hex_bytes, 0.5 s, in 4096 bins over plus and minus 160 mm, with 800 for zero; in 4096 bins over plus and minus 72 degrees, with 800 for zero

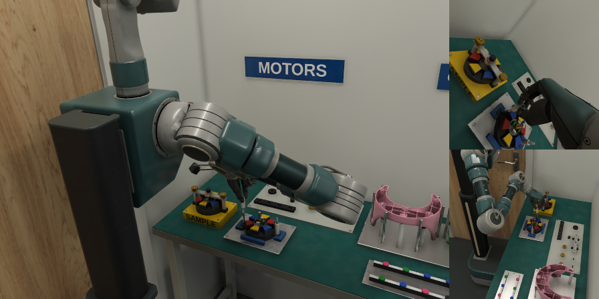R 15 618 1014, 19 98 1, 19 -5 98, 4, tips 16 39 124, 24 57 125, 6 58 125, -10 43 56, -22 42 51. Base. Camera 737, -3 41 91, 100 7 0

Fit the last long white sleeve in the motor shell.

80C7EC88D7F282D805FFF8047F48048008008008037EE7F1800800800800800800800800800
